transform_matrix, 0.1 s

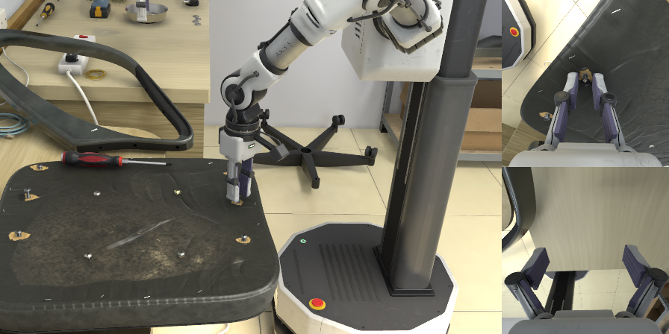R 679 -247 240, 0 0 -100, 0 -100 0, 96. L 437 466 102, 0 1 -100, 72 69 1, 20. Camera 516 1561 767, -8 -87 -49, -100 6 5
right matrix: 1.000 -0.001 -0.002 0.679 -0.001 -1.000 -0.003 -0.247 -0.002 0.003 -1.000 0.240; gripper: 0.096
left matrix: -0.694 0.720 0.002 0.437 0.720 0.694 0.005 0.466 0.002 0.005 -1.000 0.102; gripper: 0.020

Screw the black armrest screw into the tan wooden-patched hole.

right matrix: 1.000 -0.001 -0.001 0.680 -0.001 -1.000 -0.002 -0.248 -0.001 0.002 -1.000 0.239
left matrix: -0.610 0.793 0.002 0.437 0.793 0.609 0.005 0.465 0.003 0.004 -1.000 0.101; gripper: 0.019
